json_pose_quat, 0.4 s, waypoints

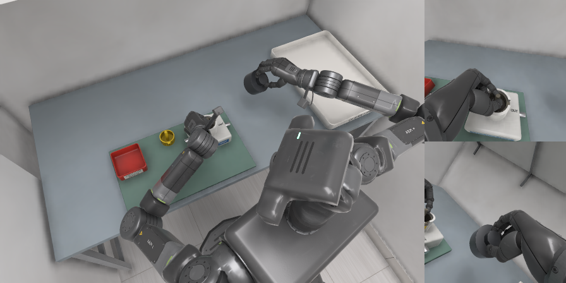R 415 -331 1080, 57 18 -80, 76 23 60, 30, tips 15 25 124, 22 71 125, 4 70 125, -12 66 122, -28 68 109. L 455 -105 981, 14 -63 -77, -98 -22 0, 1, tips 15 -35 124, 16 -58 125, 6 -44 73, -10 -40 64, -21 -39 58. Base. Camera 3 218 1825, 38 -30 -88, -62 -79 0
{"right": {"position": [0.415, -0.331, 1.080], "rotation": [0.188, 0.564, 0.763, 0.255], "gripper": 0.030, "thumb": [0.015, 0.025, 0.124], "index": [0.022, 0.071, 0.125], "middle": [0.004, 0.070, 0.125], "ring": [-0.012, 0.066, 0.122], "little": [-0.028, 0.068, 0.109]}, "left": {"position": [0.455, -0.105, 0.981], "rotation": [0.215, 0.733, -0.588, 0.267], "gripper": 0.001, "thumb": [0.015, -0.035, 0.124], "index": [0.016, -0.058, 0.125], "middle": [0.006, -0.044, 0.073], "ring": [-0.010, -0.040, 0.064], "little": [-0.021, -0.039, 0.058]}, "base": [0.000, 0.000, 0.000]}

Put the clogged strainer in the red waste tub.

{"right": {"rotation": [0.186, 0.565, 0.764, 0.252], "gripper": 0.015, "thumb": [0.020, 0.064, 0.107], "index": [0.020, 0.047, 0.117], "middle": [0.005, 0.056, 0.120], "ring": [-0.012, 0.065, 0.122], "little": [-0.027, 0.068, 0.109]}, "left": {"position": [0.455, -0.105, 1.021], "rotation": [0.213, 0.737, -0.582, 0.270], "gripper": 0.000, "thumb": [0.017, -0.047, 0.120], "index": [0.018, -0.047, 0.121], "middle": [0.006, -0.044, 0.069], "ring": [-0.010, -0.040, 0.060], "little": [-0.020, -0.039, 0.055]}}
